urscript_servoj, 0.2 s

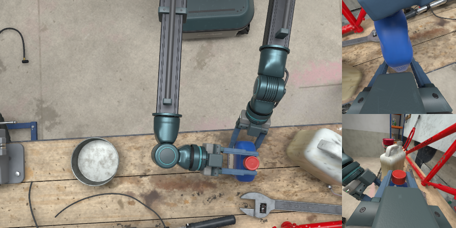R joints 6 219 235 78 -88 -90, 937 -35 220, 15 97 -20, 99 -16 0, 38. L joints -13 143 171 2 -48 -3, 901 -33 92, 65 -18 -74, -26 -96 0, 58. Torso joints 640. Camera 864 -246 1135, -8 0 -100, 6 100 0
servoj([0.1119, 0.219, 0.235, 1.3695, -1.5273, -1.5643]) # right
rq_move(133) # right
servoj([-0.2274, 0.143, 0.171, 0.0330, -0.8327, -0.0531]) # left
rq_move(72) # left
set_torso([0.640])

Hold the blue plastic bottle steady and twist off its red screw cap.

servoj([0.1096, 0.219, 0.235, 1.3641, -1.5251, -1.5689]) # right
rq_move(75) # right
servoj([-0.2262, 0.142, 0.170, 0.0436, -0.8292, -0.0618]) # left
rq_move(103) # left
